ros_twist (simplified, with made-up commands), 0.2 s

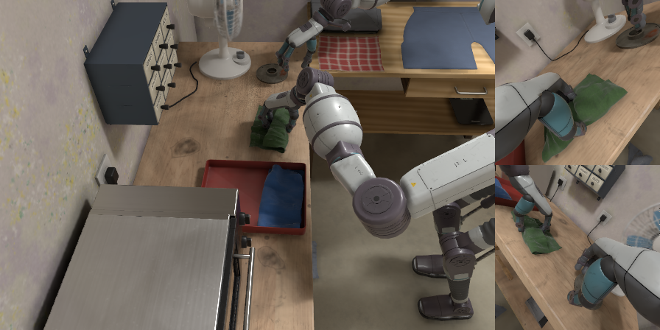R 686 -381 905, 16 7 -99, 89 42 17, 54, tips 21 21 153, 30 95 154, 6 96 154. L 730 -121 841, -1 1 -100, -94 35 1, 39, tips 22 -28 153, 30 -87 154, 6 -88 154. Base. Camera 700 984 1855, 9 -67 -74, -100 -9 -4

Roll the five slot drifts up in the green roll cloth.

right_twist: {linear: {x: 0.000, y: 0.000, z: 0.000}, angular: {x: 0.00, y: 0.00, z: 0.00}}
right_gripper: {position: 0.054}
right_thumb: {thumb_x: 0.000, thumb_y: 0.000, thumb_z: 0.000}
right_index: {index_x: 0.000, index_y: 0.000, index_z: 0.000}
right_middle: {middle_x: 0.000, middle_y: 0.000, middle_z: 0.000}
left_twist: {linear: {x: 0.035, y: -0.011, z: 0.000}, angular: {x: -0.02, y: -0.01, z: -0.55}}
left_gripper: {position: 0.024}
left_thumb: {thumb_x: 0.000, thumb_y: 0.000, thumb_z: 0.000}
left_index: {index_x: 0.000, index_y: 0.000, index_z: 0.000}
left_middle: {middle_x: 0.000, middle_y: 0.000, middle_z: 0.000}
cmd_vel: {linear: {x: 0.000, y: 0.000}, angular: {z: 0.00}}
